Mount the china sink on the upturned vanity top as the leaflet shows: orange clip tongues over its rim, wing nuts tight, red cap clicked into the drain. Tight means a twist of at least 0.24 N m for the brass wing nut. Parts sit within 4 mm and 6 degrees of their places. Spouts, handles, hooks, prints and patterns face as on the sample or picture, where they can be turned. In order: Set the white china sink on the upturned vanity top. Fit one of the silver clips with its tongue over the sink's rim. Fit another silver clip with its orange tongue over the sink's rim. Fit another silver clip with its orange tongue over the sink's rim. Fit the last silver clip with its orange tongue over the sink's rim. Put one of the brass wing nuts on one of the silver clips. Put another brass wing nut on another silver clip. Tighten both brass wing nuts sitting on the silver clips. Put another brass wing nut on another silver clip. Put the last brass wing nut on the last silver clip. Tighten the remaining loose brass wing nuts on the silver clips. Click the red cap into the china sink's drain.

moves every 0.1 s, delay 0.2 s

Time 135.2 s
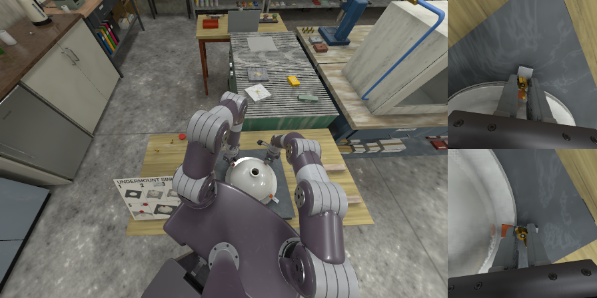C561 R569720351500600499543501590027e564608307 L510719349500600499565501576027e507592342 E534560

hold
hold
hold
L500499499
hold
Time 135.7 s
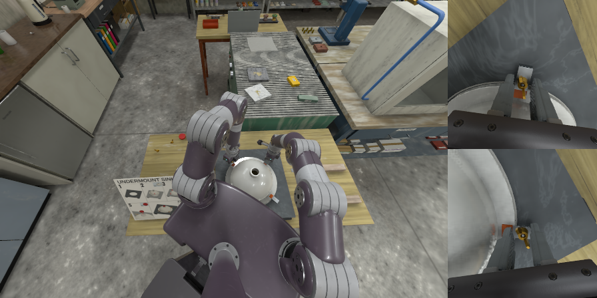C561 R569720351500600499544501590027e564608307 L511719350500600500565500576027e507592342 E534560

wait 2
Le503500505
Le501500501
Le501500501
Le501500501
Le501500501
Le501500502
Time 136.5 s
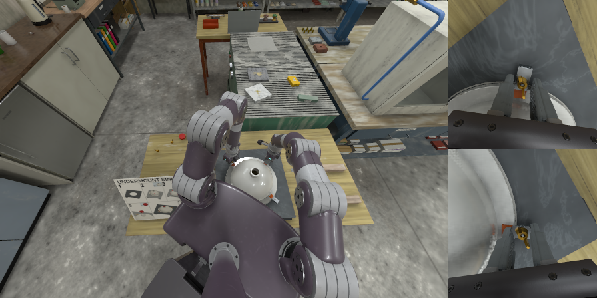C561 R569720351500600499544501590027e564608307 L511719350500600500565500576027e507592342 E534560

Le503499507
Le503499507
Le503499507
R500499499501500500516 L500498498501500500504
R500494499 L499494498
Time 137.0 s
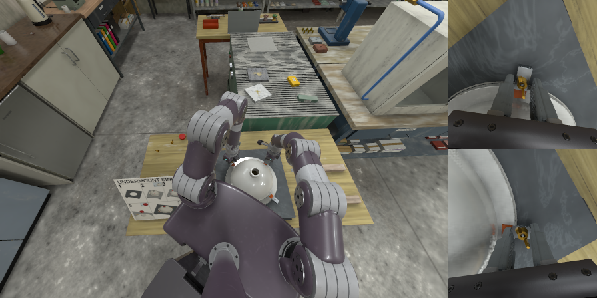C561 R569720351500600499544501590027e564609307 L511720349500600499565500576027e507592342 E534560

R500487498 L499487498
R505478496500498500500 L492481501500499500500
R512473492500496500500 L482479505500497500500
R526477484500491500500 L467484509500494500500
R539486476499485500500 L454492514500491500500
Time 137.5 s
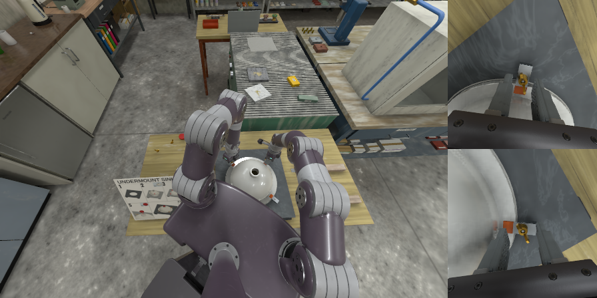C561 R570715351500600500543500590043e564604307 L509715350500600500565499576031e505588341 E534560

R548492471499482500500 L447497516500490501500
R550494470499481500500 L445499517500490501500
R550494469499481500500 L445498518500490501500
R550494468499481500500 L445498518500490501500
R548494470500482500500 L448498517500490501500
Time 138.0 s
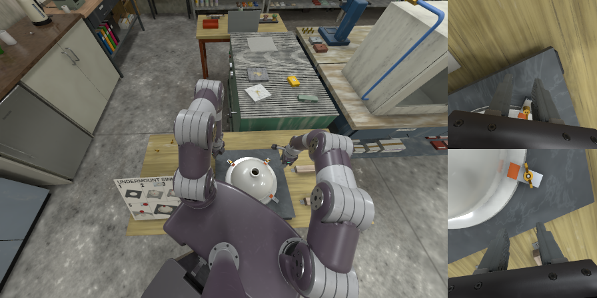C561 R589708340499600500519500598043e577593301 L487711357501600500553500585031e485584348 E534560

R545494473500483500500 L451498516500491501500
R539495476499485500500 L457499515501492501500
R530496481499489499500 L467499512501494501500
R522497486500492499500 L476498509500496501500
R519498488500493500500 L480498508500496500500
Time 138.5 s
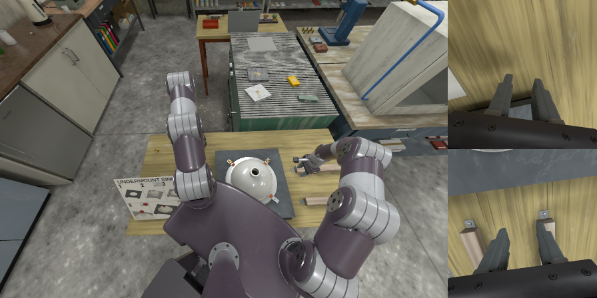C561 R612705326498600499488501599043e593589293 L461711365501600500539500592031e462583357 E534560

R518498489500493500500 L481498508500496500500e486502496
R518499488500493499500e509504491 L480500508499496499500e487505492
R526497484500491499500e512503486 L472499510499495499500e482507490
R538493477500486500500 L459496515500493498500
R547492471500482500500 L448496517501491499500
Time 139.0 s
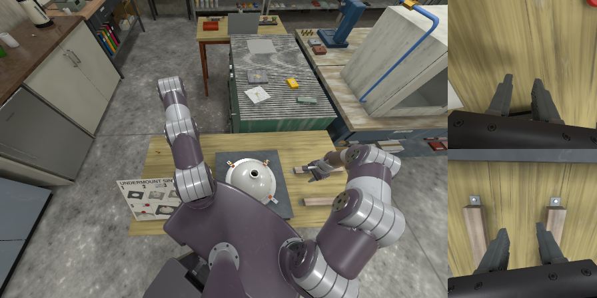C561 R622709320499600499475501597043e600593289 L449715369499600500532500595031e454588357 E534560

R550492469500481500500 L445497517500490500500
R549495469499482500500 L446499516500490501500
R548495472499482500500 L448499516500490501500
R539496477500485499500 L457499513501492501500
R527496483500490499500 L470499509501494501500
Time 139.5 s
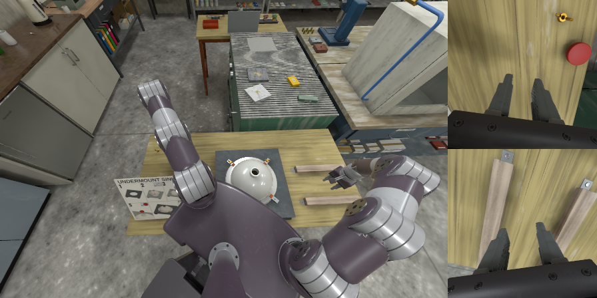C560 R645702307499600499447500585043e612590278 L425710378502600500517500599031e439589351 E534560

R515498490500495499500 L484499504
R506499495 L494499501500499501500
L499499500
R500500499500500500500
hold
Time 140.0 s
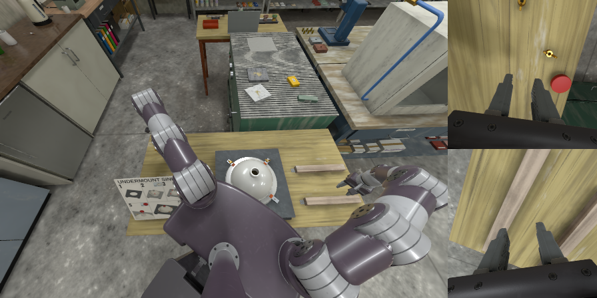C560 R657700300499600499434500575043e618593273 L411710383501600501508499600031e433595349 E534560

hold
hold
hold
R500500499
L501499500
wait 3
